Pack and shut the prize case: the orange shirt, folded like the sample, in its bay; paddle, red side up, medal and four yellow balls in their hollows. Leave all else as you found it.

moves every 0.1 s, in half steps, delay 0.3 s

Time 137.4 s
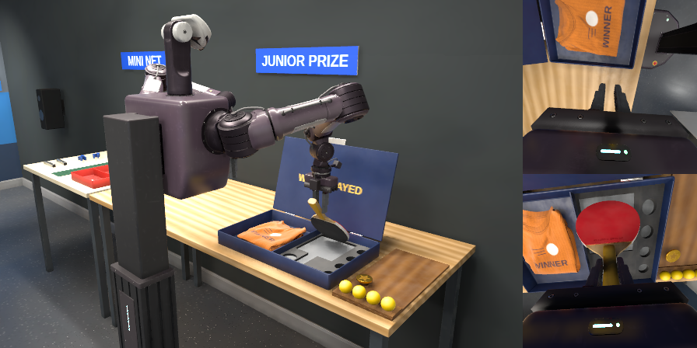C515 R550632603500600500573500432025e556530536 L470613650505600495432500427016e398517669

R491510490e504524501
R490512489
R490512489
R490514489
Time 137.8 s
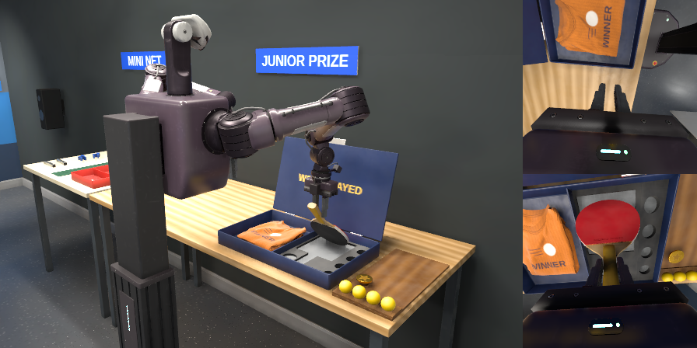C515 R549635602500600501573500432025e557533536 L470613650505600495432500427016e398517669

R490516489
R490516489
R490516489
R490516489
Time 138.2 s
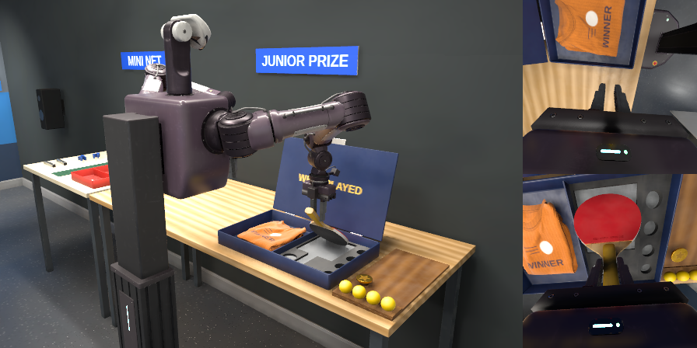C515 R547638600500600501573501432025e557535534 L470613650505600495432500427016e398517669

R489518487
R487520487
R490520489
R491520490
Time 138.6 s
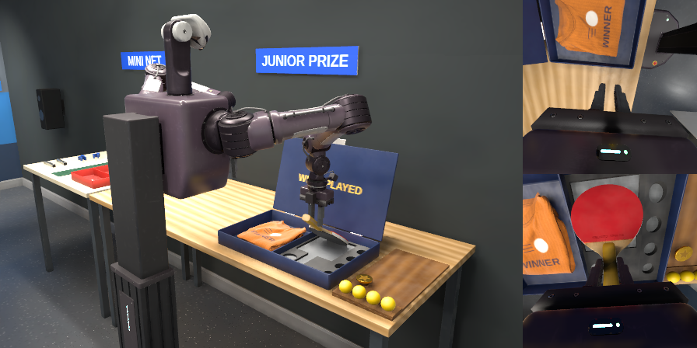C515 R545642598500600501573501432025e558537534 L470613650505600495432500427016e398517669

R490522489
R491522490e502528499
R493522492e502530499
R493522490498500501500e502526499
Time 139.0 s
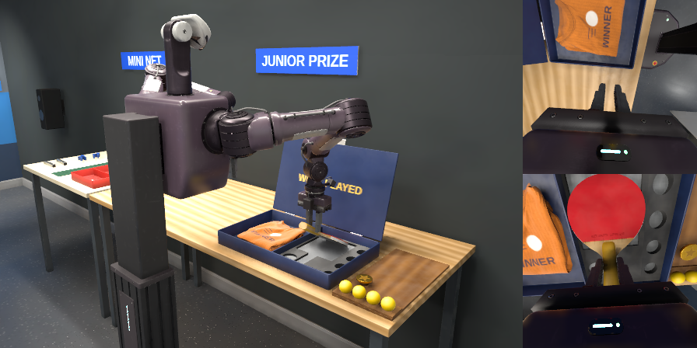C515 R543647596500600501573501432025e558540533 L470613650505600495432500427016e398517669

R493522492e501522504
R493522492e501524502
R494520496e499520503
R494522494e499518504
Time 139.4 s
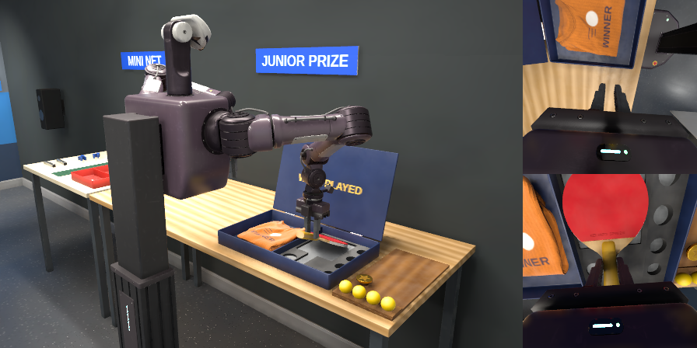C515 R541652594500600500573500432025e559546533 L470613650505600495432500427016e398517669

R496518495e499512504
R496518495
R496518495
R496518495
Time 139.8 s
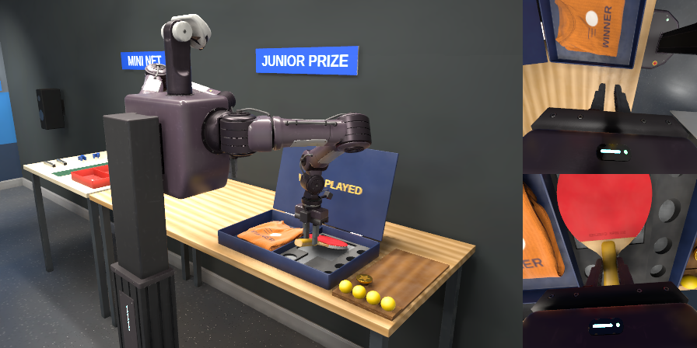C515 R540657593500600500573500432025e559549532 L470613650505600495432500427016e398518669

R497516497
R497512499
R497510497
R497506497
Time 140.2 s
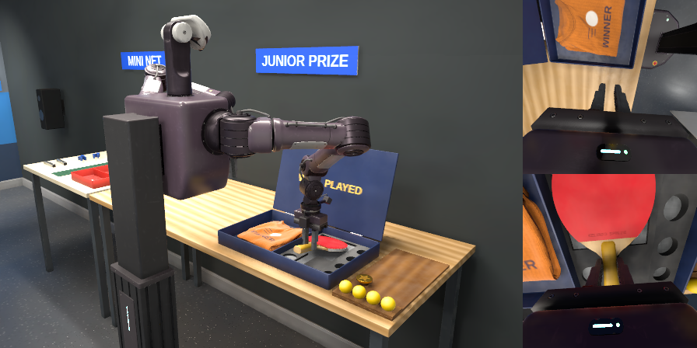C515 R540661593500600500573500432025e559552533 L470613650505600495432500427016e398518669

hold
hold
R500500500
R500504500
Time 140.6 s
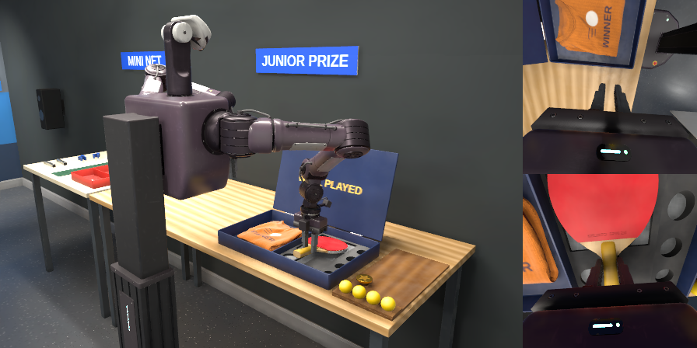C515 R540663592500600500573500432025e558553533 L470613650505600495432500427016e398518669

R501506502
R501506502
R500506500
R500508500
R499508498
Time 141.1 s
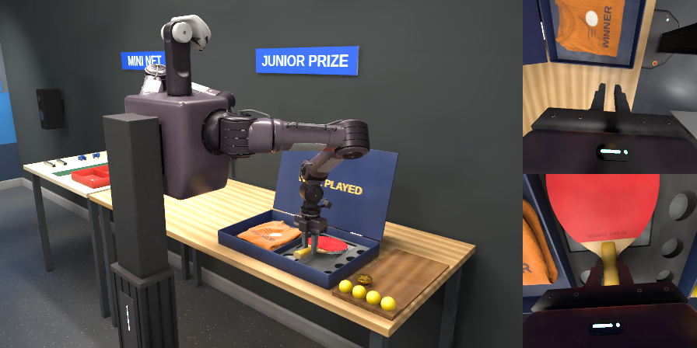C515 R540664593500600500573500432025e558553534 L470613650505600495432500427016e398518669

R499508498
R499508498
R497506499
R497506499
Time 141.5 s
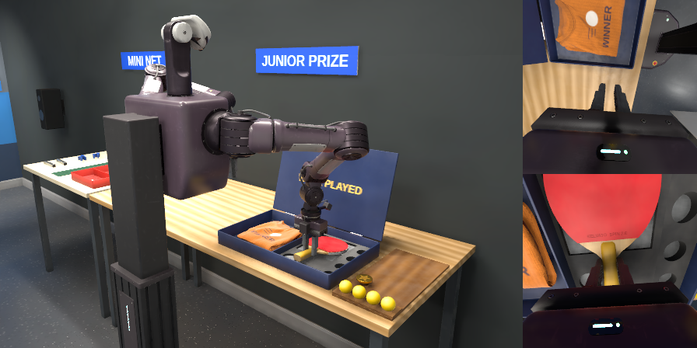C515 R540666593500600500573500432025e558554535 L470613650505600495432500427016e398518669

R497506499
hold
hold
R499500498500500500517
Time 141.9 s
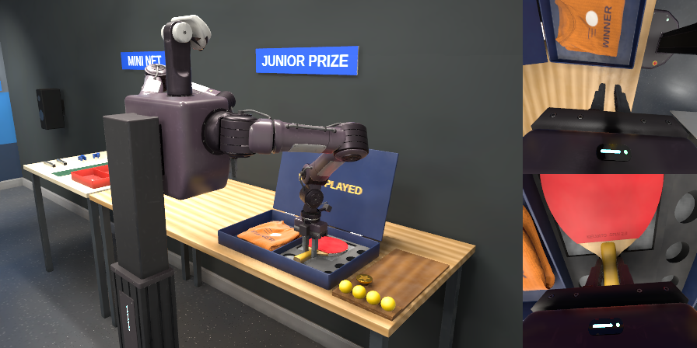C515 R540668593500600500573500432025e558555535 L470613650505600495432500427016e398518669

hold
hold
hold
hold
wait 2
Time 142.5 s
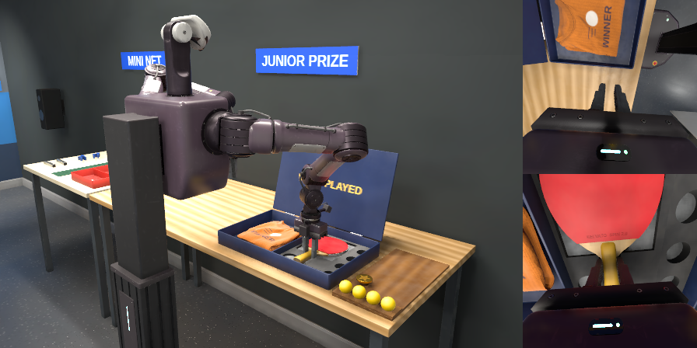C515 R540668593500600500573500432033e558555535 L470613650505600495432500427016e398518669

hold
R499474498
R499448498
R501444497500498500500e505466488
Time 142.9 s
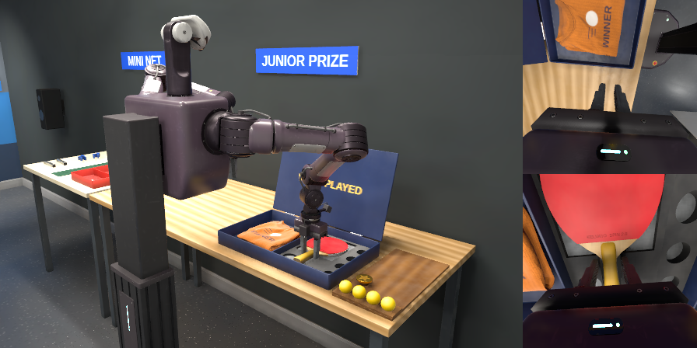C515 R540668593500600500573500432042e558555535 L470613650505600495432500427016e398518669

R502456493500494500500
R504466492500486500500
R509474489500480500500
R514478485500476500500
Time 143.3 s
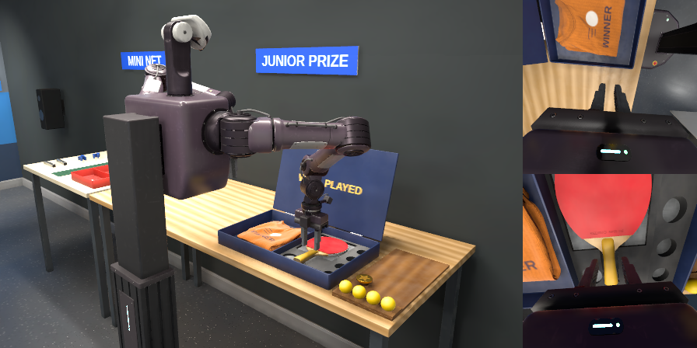C515 R541658593500600500574500433042e559549532 L470613650505600495432500427016e398517669

R517480480500474500533
R519482475500474500500
R524484471500472500500
R528486470500472500500
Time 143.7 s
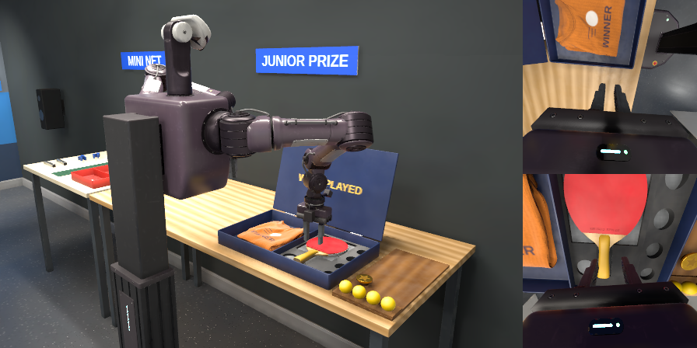C515 R544653590500600500585500447042e559546527 L470613650505600495432500427016e398518669

R527490468500470500500
R526494469500470500500
R524496471500470500500
R524498471500468500500
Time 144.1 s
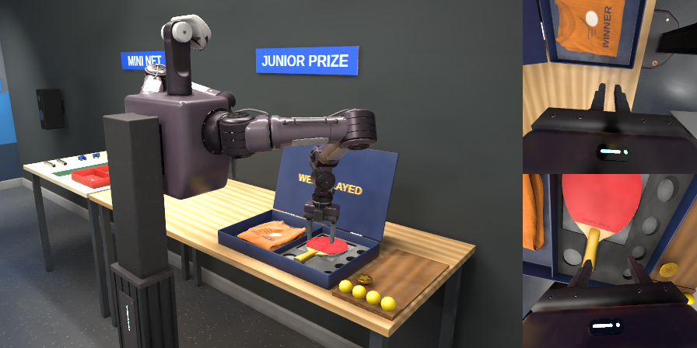C515 R550650583500600500594500467075e559544519 L470613650505600495432500427016e398518669

R524498471500468500500e498504473
R524498471499468498500
R526500471499466498500
R526500471500466500500
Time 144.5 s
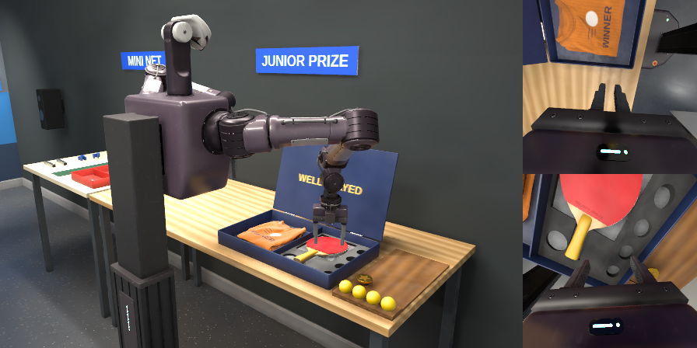C515 R555650577499600500600501491075e559544512 L470613650505600495432500427016e398517669

R524498471500468500500e496510474
R524498471500468500500e495510478
R524500471500468500500e496504480
R525500473499470498500
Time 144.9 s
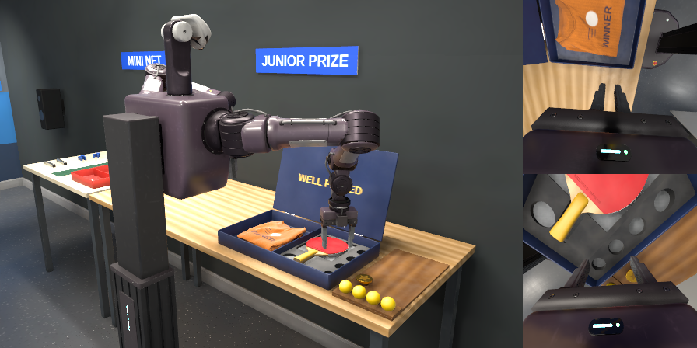C515 R561650571499600500599500516075e557544506 L470613650505600495432500427016e398517669

R522500472499470498500
R522500472500470500500
R523498474500472500500e496510480
R521498474500472500500
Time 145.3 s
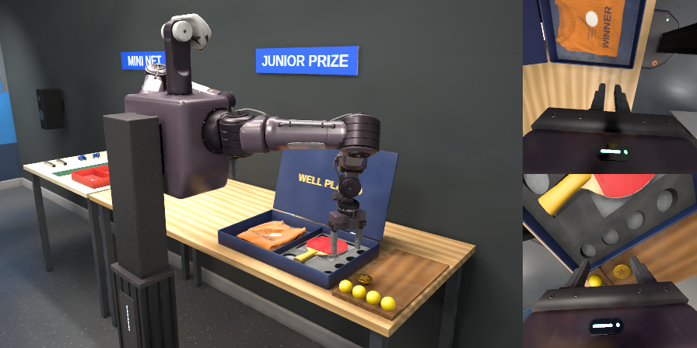C515 R567650565500600500592500539075e556545501 L470613650505600495432500427016e398517669

R519500475500474500500
R520504477499478498500
R520508477499480498500
R518514477500482500500
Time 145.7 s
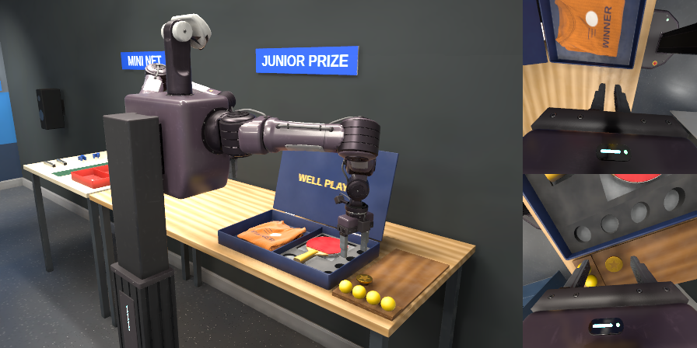C515 R572650559499600500581501558075e555546496 L470613650505600495432500427016e398517669

R515518481500484500500
R513518481500486500500
R512516484500488500500
R505510490
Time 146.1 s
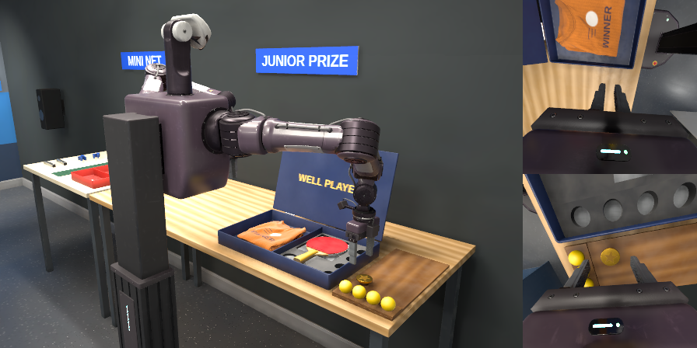C515 R577654554500600500572501569075e554547494 L470613650505600495432500427016e398517669

hold
R498496501
R498496501
hold
